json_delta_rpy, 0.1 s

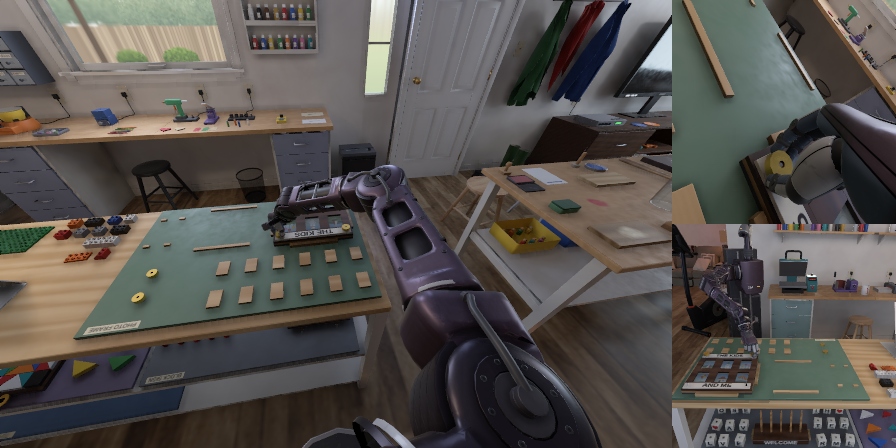R 651 -249 55, 0 0 -100, 100 1 0, 18, tips 11 26 104, 21 55 106, 5 58 105, -8 35 48, -18 35 43. Base. Camera 117 -55 564, 59 -48 -65, -63 -77 0

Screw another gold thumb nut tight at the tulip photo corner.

{"arm": {"position": {"x": 0.3, "y": 0.3, "z": -0.2}, "rotation": {"roll": 0.1, "pitch": -0.1, "yaw": -8.0}, "grip": 0.04}}
